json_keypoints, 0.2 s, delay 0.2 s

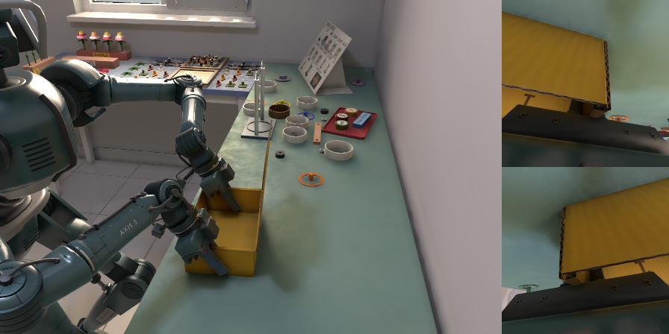R 536 -107 784, 52 4 -85, -8 100 0, 14. L 516 116 783, 51 4 -86, -9 100 0, 9. Base. Camera 721 -722 1415, -16 84 -51, 98 19 0
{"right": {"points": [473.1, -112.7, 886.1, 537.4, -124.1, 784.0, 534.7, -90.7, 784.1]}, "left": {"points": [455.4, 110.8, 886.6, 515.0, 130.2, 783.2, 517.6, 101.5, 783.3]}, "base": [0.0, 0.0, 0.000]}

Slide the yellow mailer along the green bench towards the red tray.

{"right": {"points": [472.2, -112.5, 868.1, 538.0, -123.6, 766.9, 535.3, -90.1, 767.1]}, "left": {"points": [454.5, 111.2, 872.3, 516.1, 129.9, 770.2, 518.4, 103.7, 770.2]}}
